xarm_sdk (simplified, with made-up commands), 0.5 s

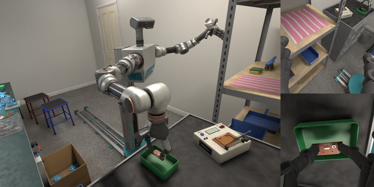R 383 -802 69, 0 0 -100, -88 47 0, 32, tips 0 -23 145, 23 83 143, 0 27 146, -23 83 143. L 635 233 402, 19 -85 -49, -97 -24 5, 126, tips 0 76 145, 23 -74 147, 0 -74 147, -23 -74 147. Base. Camera 495 -1228 500, -33 86 -39, 94 33 -7
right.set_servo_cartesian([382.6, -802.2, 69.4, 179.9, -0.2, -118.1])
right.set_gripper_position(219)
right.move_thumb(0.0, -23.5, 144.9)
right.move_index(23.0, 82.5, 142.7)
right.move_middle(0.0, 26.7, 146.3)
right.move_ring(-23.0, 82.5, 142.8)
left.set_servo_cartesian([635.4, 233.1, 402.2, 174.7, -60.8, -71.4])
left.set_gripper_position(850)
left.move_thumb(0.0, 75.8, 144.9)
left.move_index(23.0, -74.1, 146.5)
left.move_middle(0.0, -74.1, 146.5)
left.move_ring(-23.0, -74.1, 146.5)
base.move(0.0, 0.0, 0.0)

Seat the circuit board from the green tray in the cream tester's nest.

right.set_servo_cartesian([405.5, -788.6, 89.2, 189.3, -8.5, -106.8])
right.set_gripper_position(118)
right.move_thumb(0.0, -19.5, 143.8)
right.move_index(23.0, 82.4, 142.9)
right.move_middle(0.0, 19.6, 144.6)
right.move_ring(-23.0, 82.4, 142.9)
left.set_servo_cartesian([635.4, 233.2, 402.2, 174.7, -60.8, -71.4])
base.move(-0.1, 0.0, 0.0)
